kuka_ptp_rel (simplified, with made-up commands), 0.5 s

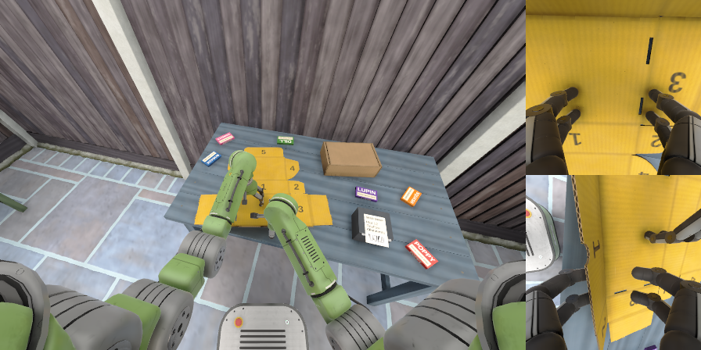R joints -28 -34 61 78 24 -105 60, 444 -50 836, 34 0 -94, 94 -1 34, 48, tips 18 -33 131, 18 31 131, -18 31 131, -18 -33 131. L joints -15 16 27 55 41 -120 -35, 556 67 797, 1 -1 -100, 1 100 -1, 100, tips 18 58 146, 18 -58 147, -18 -59 146, -18 59 146. Torso joints 717. Base. Head 0 52. Camera 101 0 1557, 62 0 -79, 0 -100 0

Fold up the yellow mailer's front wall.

R: PTP_REL {A1 3.73, A2 11.88, A3 -3.03, A4 -9.98, A5 0.44, A6 1.72, A7 -4.27}
R: GRIP(35.0)
R: SET_thumb({thumb_x 0.0, thumb_y 3.7, thumb_z -1.7})
R: SET_index({index_x 0.0, index_y -5.0, index_z -1.5})
R: SET_middle({middle_x 0.0, middle_y -5.0, middle_z -1.5})
R: SET_ring({ring_x 0.0, ring_y 3.9, ring_z -0.9})
L: GRIP(102.7)
L: SET_ring({ring_x 0.0, ring_y -1.1, ring_z 0.2})
